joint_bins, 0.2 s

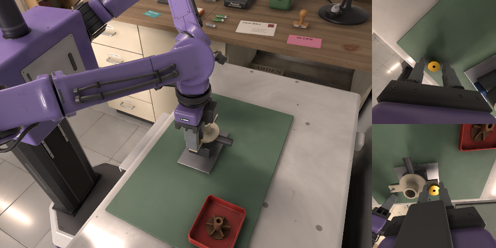R joints 122 17 64 75 92 102 -161, 556 -71 109, 0 0 -100, -2 -100 0, 25. L joints 125 36 56 105 90 86 67, 483 137 26, 0 0 -100, 57 -82 0, 43. Torso joints 629. Camera 704 -459 582, -28 64 -71, 94 35 -5

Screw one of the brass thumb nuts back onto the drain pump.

126 128 128 128 128 127 129 0 127 127 128 127 128 128 128 117 128
